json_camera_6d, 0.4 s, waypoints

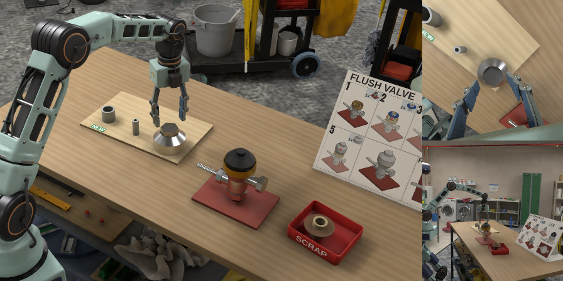R -120 -70 1554, -5 78 62, 89 -24 38, 68. Base. Camera 1038, 5 -78 -62
{"arm": {"position": [-0.120, -0.070, 1.554], "rotation": [-0.447, -0.570, 0.689, 0.893, -0.244, 0.378], "gripper": 0.068}, "base": [0.000, 0.000, 0.000]}

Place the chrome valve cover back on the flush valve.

{"arm": {"position": [-0.120, -0.047, 1.572], "rotation": [-0.456, -0.567, 0.686, 0.889, -0.248, 0.385], "gripper": 0.068}, "base": [0.000, 0.000, 0.000]}
